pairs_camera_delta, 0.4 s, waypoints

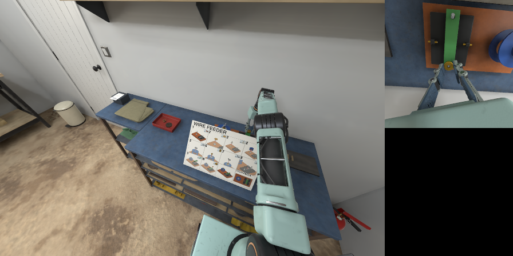R 406 12 911, 0 70 71, -100 -5 5, 26. Base. Camera 1543, 0 -70 -71

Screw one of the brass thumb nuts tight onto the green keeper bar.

position x=+0 y=+0 z=+0 grip=+11 | base forward=+0 left=+0 turn_left=+0.0
